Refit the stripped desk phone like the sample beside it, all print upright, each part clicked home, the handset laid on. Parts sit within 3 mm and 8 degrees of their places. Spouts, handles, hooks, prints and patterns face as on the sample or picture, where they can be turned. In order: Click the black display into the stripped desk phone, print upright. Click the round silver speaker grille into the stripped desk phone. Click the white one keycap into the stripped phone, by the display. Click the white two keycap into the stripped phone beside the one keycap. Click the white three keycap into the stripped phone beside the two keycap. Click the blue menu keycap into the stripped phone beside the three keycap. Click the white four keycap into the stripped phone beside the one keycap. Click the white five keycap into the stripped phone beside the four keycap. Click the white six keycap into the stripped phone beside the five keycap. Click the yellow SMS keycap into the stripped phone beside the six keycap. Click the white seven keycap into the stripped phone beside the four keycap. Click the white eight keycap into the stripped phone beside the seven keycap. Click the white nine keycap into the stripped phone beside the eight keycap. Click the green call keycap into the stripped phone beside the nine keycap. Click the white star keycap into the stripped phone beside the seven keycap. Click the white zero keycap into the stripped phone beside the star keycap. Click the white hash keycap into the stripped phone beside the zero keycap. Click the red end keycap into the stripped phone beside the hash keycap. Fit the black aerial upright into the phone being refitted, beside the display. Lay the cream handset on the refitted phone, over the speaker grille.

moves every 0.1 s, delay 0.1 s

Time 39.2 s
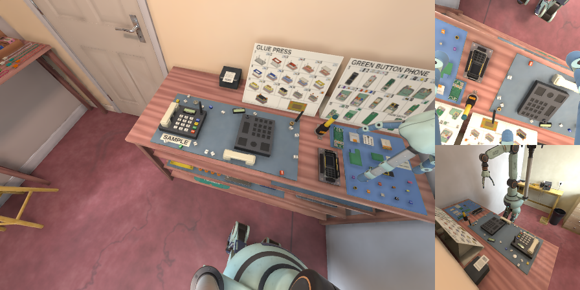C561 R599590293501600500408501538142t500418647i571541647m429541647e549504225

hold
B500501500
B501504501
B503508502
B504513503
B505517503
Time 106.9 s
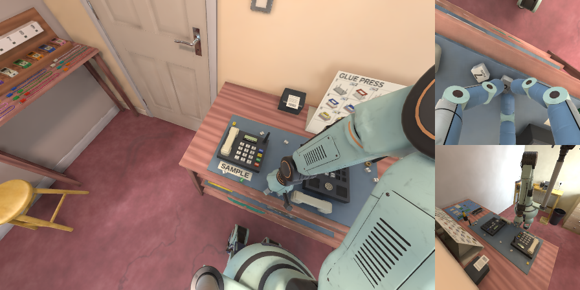C561 R554670293500600500410500544009t500487647i511506646m490506647e555522272

Rt500505500i501500500m500500499
Rt500503498i496498497m504498497
Rt500505497i491495495m509495495
Rt500508495i487492493m513492493
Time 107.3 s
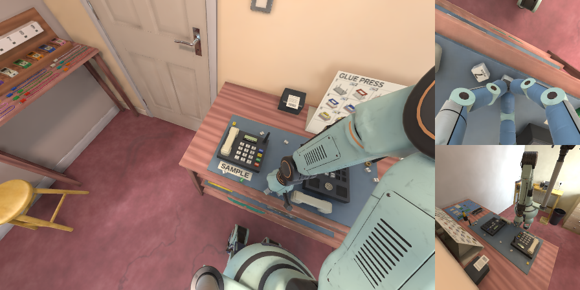C561 R554670293500600500410500544006t500491647i511506647m490506647e555522272

hold
Ri487493492
R501499500
R500492500
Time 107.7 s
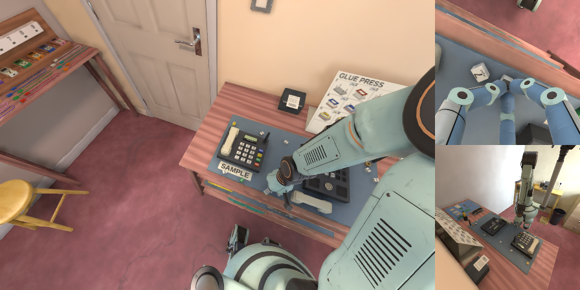C561 R554670293500600500410500544006t500490647i510506647m490505647e555522272

R501483500500501500500
R504472500499506500500
R508466502499514500500
R516474504500527500500
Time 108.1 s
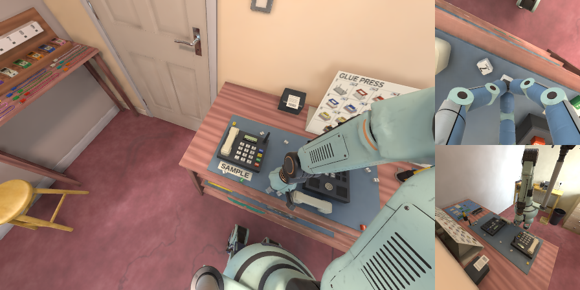C561 R555663293500600500412500547006t500490647i510506647m490505647e555517264

R525487507500539500500
R534496510500546500500
R540500512500549500500
R544501512499549500500
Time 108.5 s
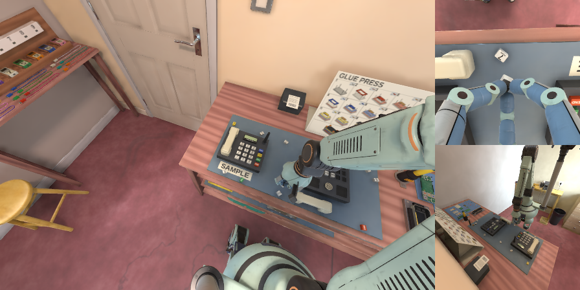C561 R566655296500600500449500586006t500490647i510506647m490505647e558514257

R545500512499549499500
R545500513500550499500
R545500513500550499500
R545500512500550499500
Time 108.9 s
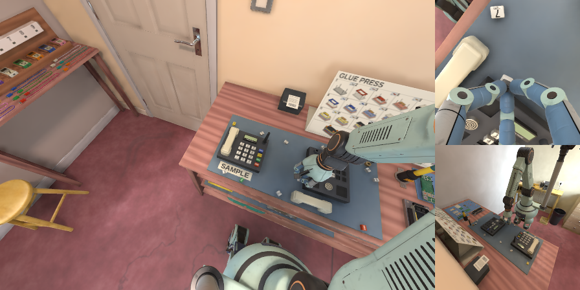C561 R585655301499600500522500598006t500490647i510506647m490505647e566517261

R545500513500550499500
R545500513500550499500
R544500512500549499500
R542500512500549499500
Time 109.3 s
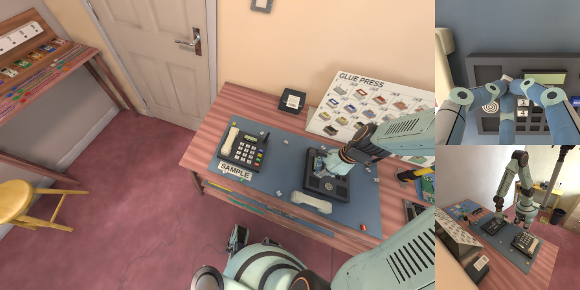C561 R605655307500600500583501556006t500490647i510506647m490505647e575522264

R539500511500549500500
R532501509500545500500
R523503506500537499500
R513507504500523499500
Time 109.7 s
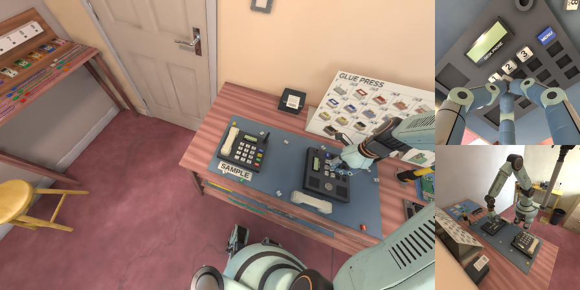C561 R622656312499600500599501487006t500490647i510506647m490505647e583528267

R506510502500511499500
R502507501
hold
hold
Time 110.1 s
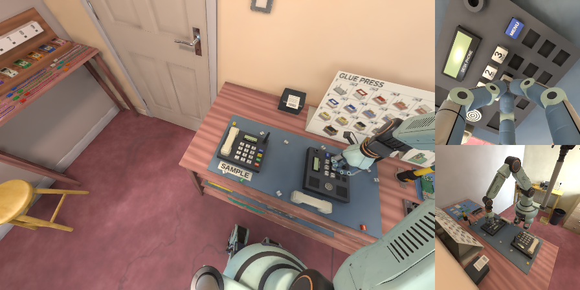C561 R626659313500600500594500465006t500490647i510506647m490505647e586531269

hold
R500505499
R500509499500501499500
R500509499
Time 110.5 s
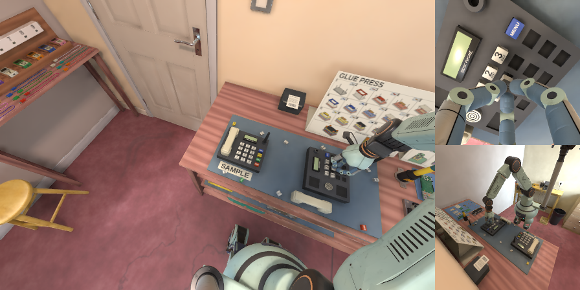C561 R626660313500600500594500465006t500490647i510506647m490505647e586531269

R500507500
R501510500
R500513500
R500515500
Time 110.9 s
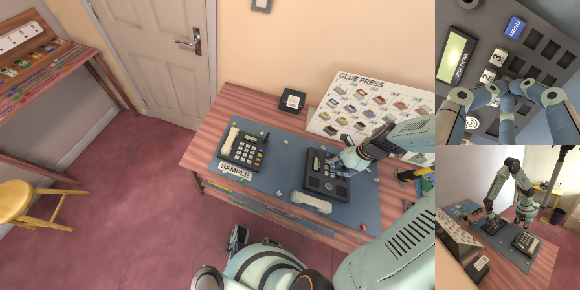C561 R626663313501600500593499464006t500490647i510506647m490505647e587533271

hold
R500508500
R500501500
R500500500
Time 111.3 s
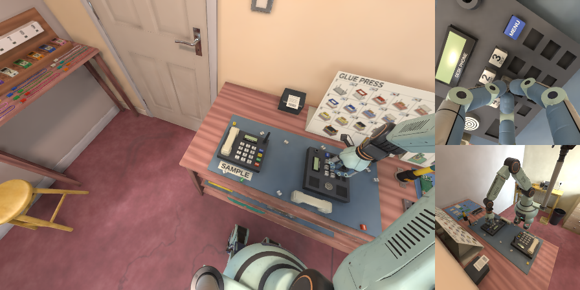C561 R626663313501600500593499464006t500490646i510506647m490505647e588533271

hold
hold
R500497500t500507496i489494494m511495494
R501493500500501500500t500498498i498499497m502500497
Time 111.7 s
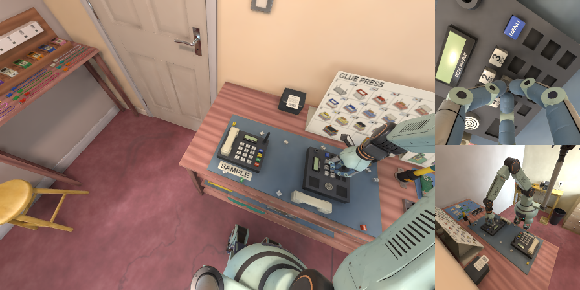C561 R626663312501600500593499464006t500490647i510506647m490505647e587533271

R506490499500504500500t500489500i508505499m492506499
R513490497501510500500t500485501i512508500m487508500
R527495494500520500500
R542499491500530501500i507504501
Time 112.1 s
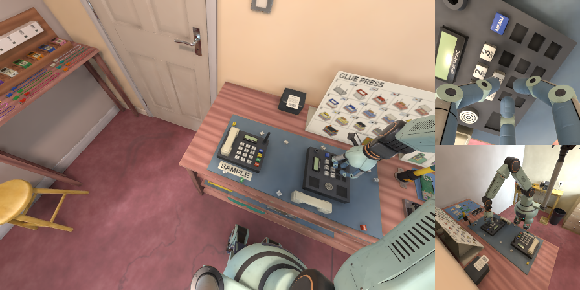C561 R630659311501600500589499454024t500479647i517510646m483510646e588532269

R554502489500538501500t500498500
R559504487500542500500
R560508487500543500500
R558512488500542499500
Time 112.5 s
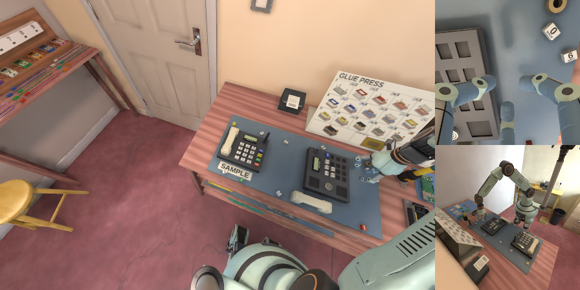C561 R654660306500600500549500413034t500475647i521512646m478512647e599539267

R551514489499536499500
R540514491500528500500
R524511495500517499500
R511508498500508499500
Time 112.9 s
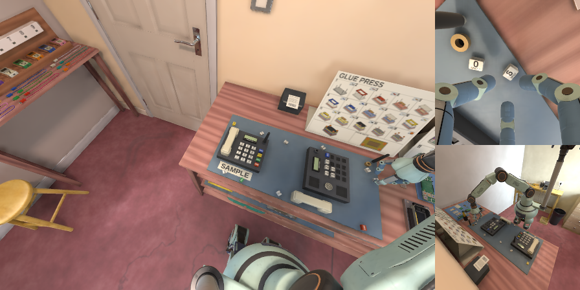C561 R674666302499600500501500400034t500475647i521512646m478512647e612552265

R503504500500503499500
hold
hold
R499504500500501500500t500505500i496498500m504498500
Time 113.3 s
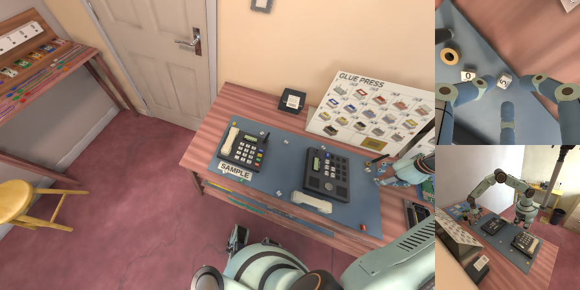C561 R675668302500600500496500400034t500475647i521512646m478512647e614555265

R499508499500503500500
R499507499t500505500i496498500m504498500
R500505500t500505500i496498500m504497500
Rt500505500i496498500m504497500
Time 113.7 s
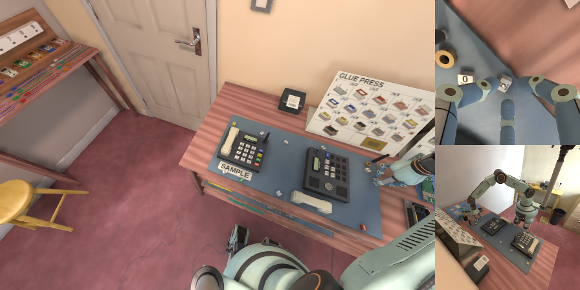C561 R675670301500600500494500400025t500480647i518510646m482511647e614555266

Rt500505500i496498500m504497500
Rt500505500i496498500m505498500
Rt500505500i496497500m505498500
Rt500505500i496497500m505498500
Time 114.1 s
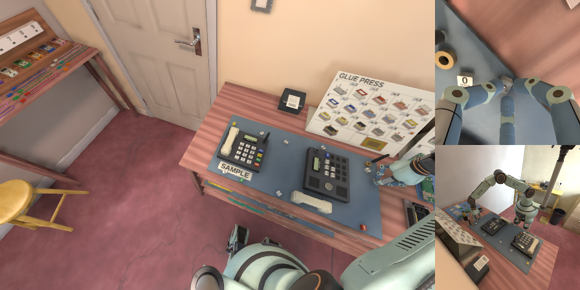C561 R675670302500600500494500400013t500487647i513508647m487508647e614556266

Rt500505500i496497500m505497500
Rt500505500i496498500m505497500
Rt500505500i499500500m501499500
Rt500503498i496498497m504497497
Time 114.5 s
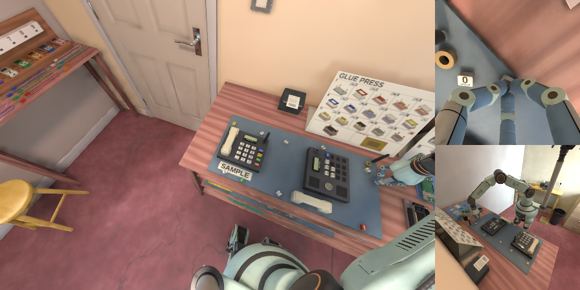C561 R675670302500600500494500400006t500491648i511506648m491506648e614556266

Rt500505496i492495495m508495495
Rt500508494i487492492m512493492
hold
R500500500m513493492
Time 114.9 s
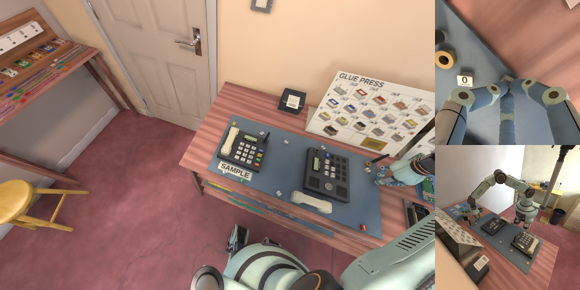C561 R675670302500600500494500400006t500491646i511506647m490505647e614556266

R500497500
R499493500
R494487502500496500500
R487481505500490500500
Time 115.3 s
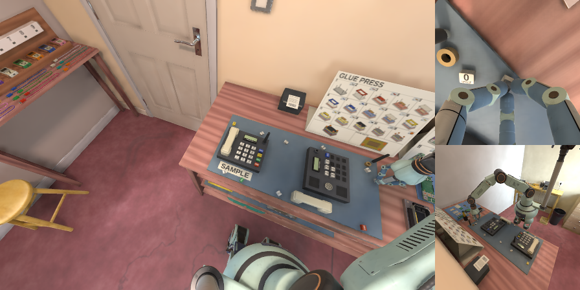C561 R675668301500600500494500400006t500491646i511506647m490505647e614555265

R473477510500479500500
R460478515500469500500
R450483519500462500500
R445490521500457500500
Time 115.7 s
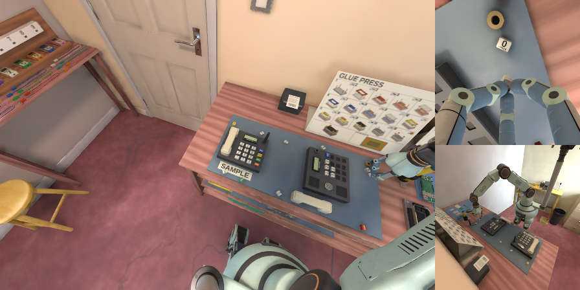C561 R661659307501600500531500405006t500491646i511506647m490505647e605545266

R443495522500456501500
R445499521500458501500
R452501518500463501500
R462503514500470501500
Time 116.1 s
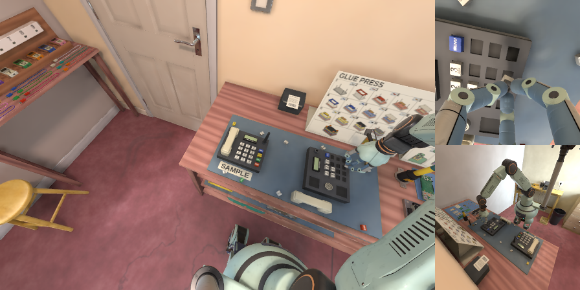C561 R637657316501600500582499443006t500491646i511506647m490505647e592536270

R477504508500482501500
R490504504500492500500
hold
R500501500500499501500
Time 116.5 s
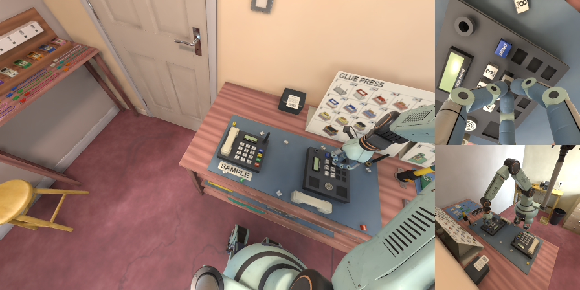C561 R628659319501600500593499464006t500491646i511506647m490505647e587534272

hold
hold
R500505500500501500500
R500509500500502500500
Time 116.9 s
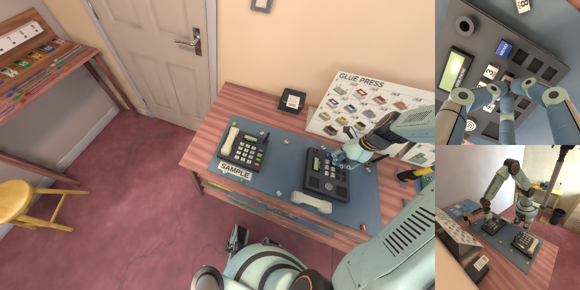C561 R628659319500600500593500464006t500491646i511506647m490505647e587534272

R501509500
R501508500
R500510500
R500513501
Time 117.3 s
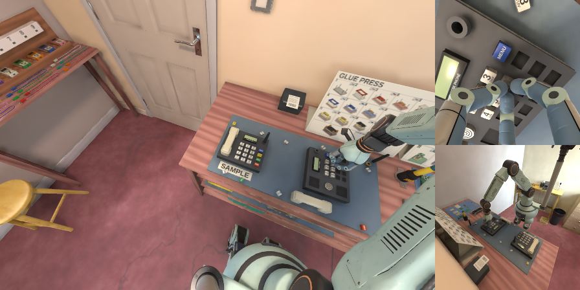C561 R628663319500600500593500463006t500491646i511506647m490505647e589536274

R500515500500500500500
hold
R500508500
R500501500
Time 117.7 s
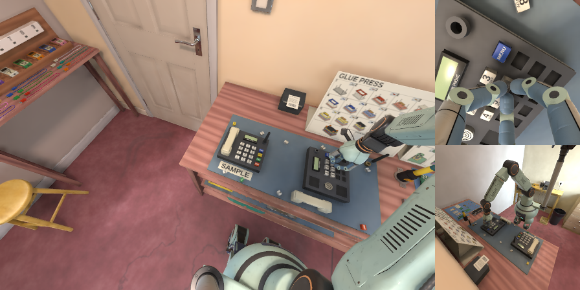C561 R629663320500600501593500463006t500491646i511506647m490505647e589537274

R499500500
R499500500
hold
hold
R500492500t500507496i489494494m511495494
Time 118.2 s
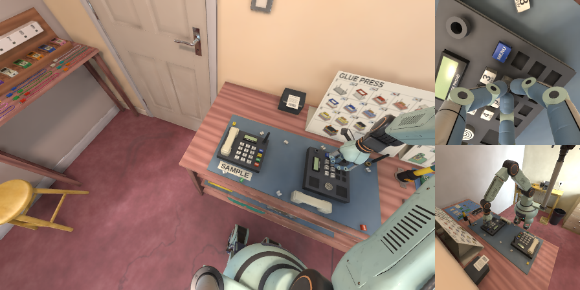C561 R628663319500600500593500463006t500491646i511506647m490505647e588536274

R499485501t500498498i497499497m502500497
R495484505t500488500i507504499m492506499
R488489511t500484501i512507500m487508500
R476495522i512507502m487507502
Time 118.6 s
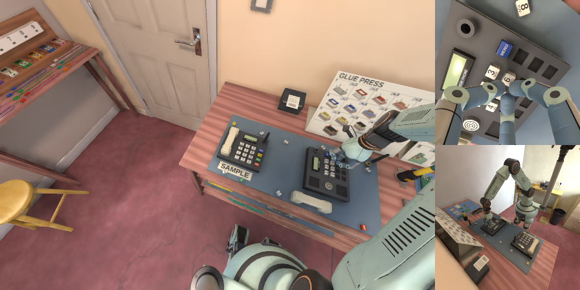C561 R627658321500600500593500463012t500485645i512507645m488507645e587534272

R465499532
R456500537
R451500539t500499500
R449500539
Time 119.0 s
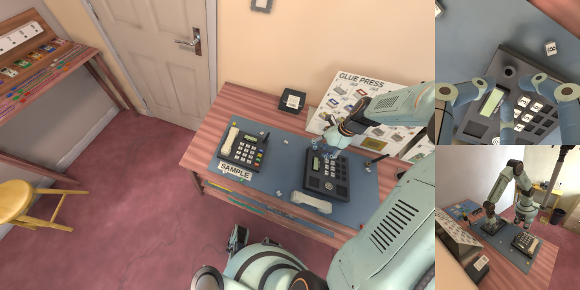C561 R610657334500600500593500463033t500475646i521512646m479512646e580535277

R448501537
R448500535
R447500535
R446500533
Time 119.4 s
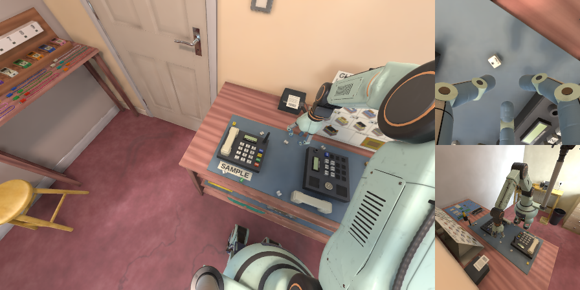C561 R587657351500600500593500463033t500475646i521512646m479512646e569538285

R445500531
R443500530
R443500529
R442500527
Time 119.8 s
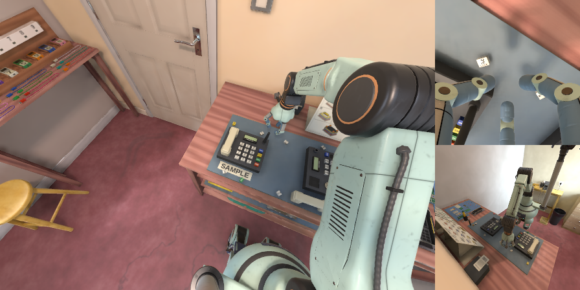C561 R562657364500600500593500463033t500475646i521512646m479512646e558543292

R442500525
R441502523
R442506522
R449516518
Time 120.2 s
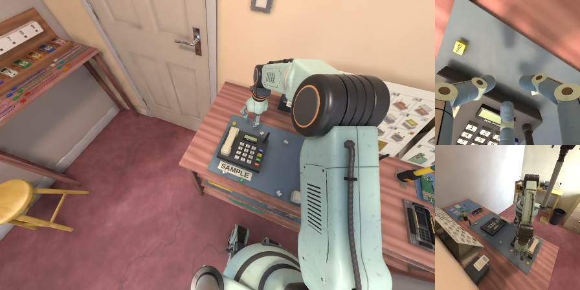C561 R537658375500600500593500463033t500475646i521512646m479512646e545551298

R459524514500500500500
R475523508
R488517504
R497508501
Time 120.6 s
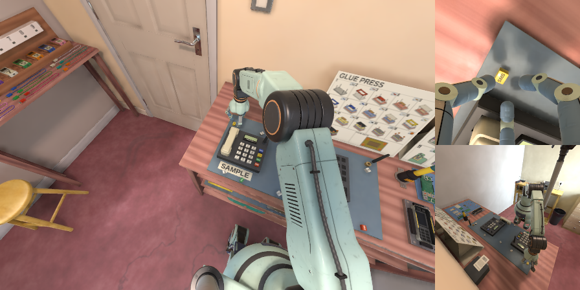C561 R521666380501600499593499463033t500475646i521512646m479512646e536563303

R500503500
hold
hold
R500504500500499500500t500505500i496498500m504498500
R500508500500498500500
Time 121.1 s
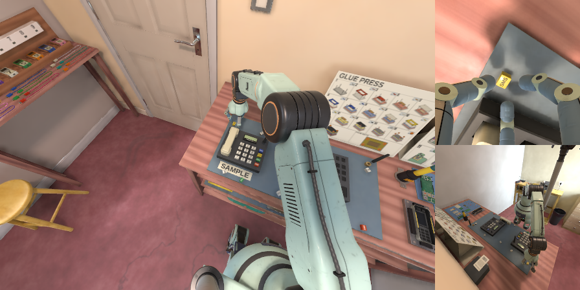C561 R521668380500600500593500463033t500475646i521512646m479512646e535565304

R500507500t500505500i496498500m504498500
R500504500t500505500i496498500m504498500
Rt500505500i496498500m504498500
Rt500505500i496498500m504498500
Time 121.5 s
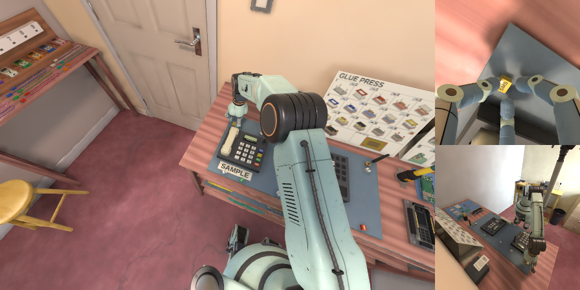C561 R521671380500600500593500464022t500482646i516510646m483509646e535566304

Rt500505500i496498500m504498500
Rt500505500i496497500m504498500
Rt500505500i496497500m504498500
Rt500505500i496497500m504498500
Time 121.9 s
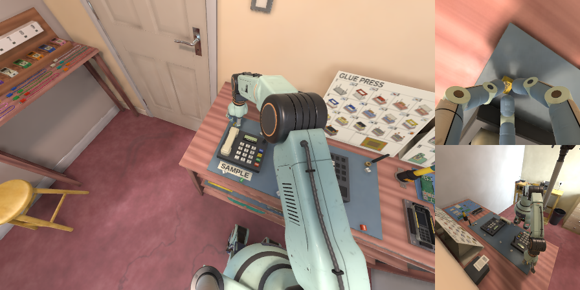C561 R521671380500600500593500464011t500488647i512507647m488507647e535566304

Rt500505500i495498500m504497500
Rt500505500i495498500m501500500
Rt500502499i497499498m503498498
Rt500505497i493496496m507496496
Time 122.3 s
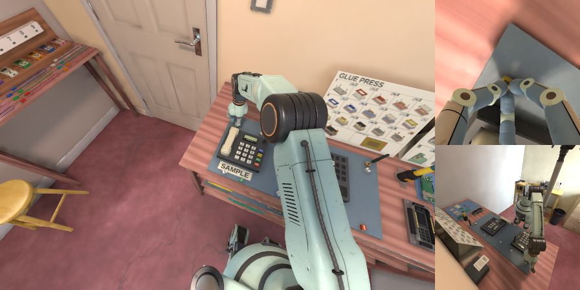C561 R521670380500600500593500464006t500492648i510505648m488507648e535566304

Rt500507495i490494493m512493493
Rt500509495i488493493m513492493
R500499500
R500492500
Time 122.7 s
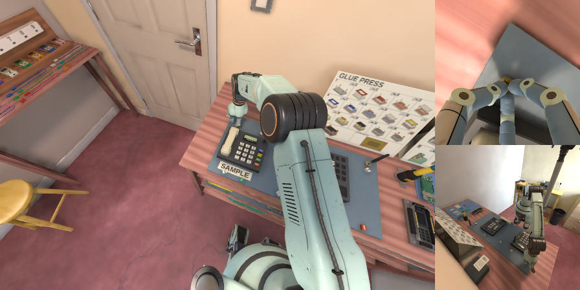C561 R521670380500600500593500464006t500491647i510505647m488507647e535566304

R501483500
R506470497
R514462493
R528468487
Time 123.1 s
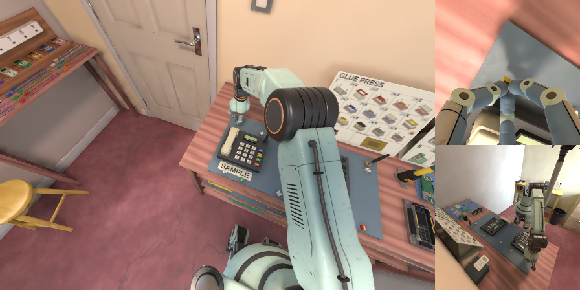C561 R523661379500600500593500464006t500491647i510505647m488507648e536561302

R541480480
R551491476
R555498474
R557500472
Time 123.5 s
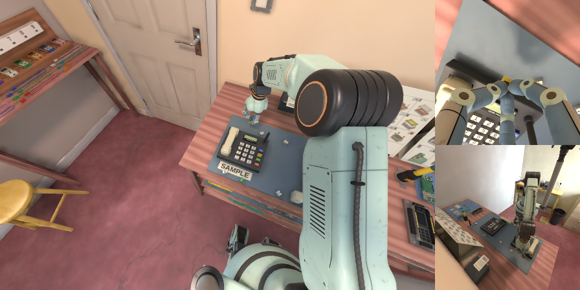C561 R541653371500600500593500464006t500491647i510505647m488507648e545547296

R557500472500499500500
R557500473
R557500474
R556500474
